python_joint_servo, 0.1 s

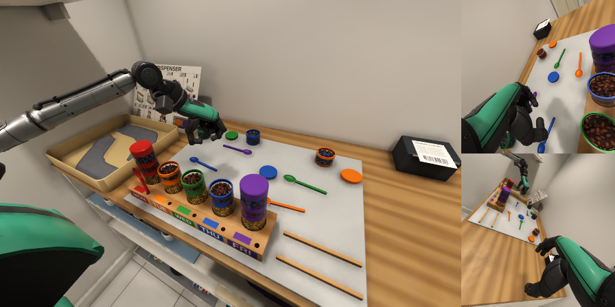R joints 95 78 -73 78 134 -83 -65, 496 -388 214, 9 24 -97, 36 90 25, 69, tips 15 5 124, 24 89 125, 6 89 126, -10 40 66, -21 40 59. L joints 71 86 -52 114 98 -65 -14, 470 317 154, 3 6 -100, -76 65 2, 14, tips 17 -25 106, 18 -63 107, 6 -43 73, -10 -40 66, -21 -39 59. Torso joints 235. Base. Head 29 31. Camera 139 43 439, 67 41 -61, 48 -88 -6
right.servo_j([1.660, 1.360, -1.271, 1.359, 2.340, -1.454, -1.141])
right.gripper.move(0.069)
right.move_thumb(0.015, 0.005, 0.124)
right.move_index(0.024, 0.089, 0.125)
right.move_middle(0.006, 0.089, 0.126)
right.move_ring(-0.010, 0.040, 0.066)
right.move_little(-0.021, 0.040, 0.059)
left.servo_j([1.241, 1.495, -0.913, 1.994, 1.703, -1.139, -0.248])
left.gripper.move(0.014)
left.move_thumb(0.017, -0.025, 0.106)
left.move_index(0.018, -0.063, 0.107)
left.move_middle(0.006, -0.043, 0.073)
left.move_ring(-0.010, -0.040, 0.066)
left.move_little(-0.021, -0.039, 0.059)
torso.move(0.235)
base.move(0.000, 0.000, 0.000)
head.move(0.501, 0.544)

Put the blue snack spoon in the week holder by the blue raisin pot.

right.move_thumb(0.015, 0.004, 0.124)
left.servo_j([1.208, 1.515, -0.937, 1.975, 1.571, -1.073, -0.106])
left.gripper.move(0.011)
left.move_thumb(0.017, -0.028, 0.106)
left.move_index(0.018, -0.064, 0.108)
left.move_middle(0.006, -0.044, 0.074)
left.move_ring(-0.010, -0.040, 0.067)
